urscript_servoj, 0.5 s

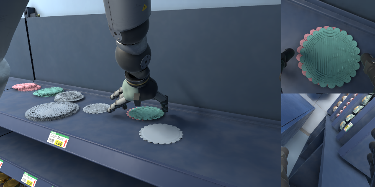R joints 159 -1 -115 85 -76 71 78, 409 37 1380, 0 0 -100, 0 100 0, 126, tips 0 -75 145, 23 74 147, 0 74 147, -23 74 147. L joints 150 -11 130 133 9 -4 -56, 406 582 1176, 27 60 -76, 91 -42 -1, 107, tips 0 63 145, 23 -103 129, 0 -62 146, -23 -101 130. Torso joints 798. Camera 239 -9 1406, 24 93 -29, 97 -26 -1
servoj([2.7728, -0.0152, -1.9991, 1.4799, -1.3335, 1.2318, 1.3662]) # right
rq_move(0) # right
set_thumb([0.000, -0.075, 0.145]) # right
set_index([0.023, 0.074, 0.147]) # right
set_middle([0.000, 0.074, 0.147]) # right
set_ring([-0.023, 0.074, 0.147]) # right
servoj([2.6202, -0.1841, 2.2754, 2.3127, 0.1488, -0.0662, -0.9798]) # left
rq_move(39) # left
set_thumb([0.000, 0.063, 0.145]) # left
set_index([0.023, -0.103, 0.129]) # left
set_middle([0.000, -0.062, 0.146]) # left
set_ring([-0.023, -0.101, 0.130]) # left
set_torso([0.798])

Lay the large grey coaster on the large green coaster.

servoj([2.7720, -0.0117, -1.9953, 1.4842, -1.3338, 1.2286, 1.3695]) # right
servoj([2.6762, -0.2039, 2.2673, 2.3218, 0.1596, -0.0295, -1.0271]) # left
rq_move(30) # left
set_thumb([0.000, 0.067, 0.145]) # left
set_index([0.023, -0.102, 0.130]) # left
set_middle([0.000, -0.065, 0.146]) # left
set_ring([-0.023, -0.103, 0.128]) # left
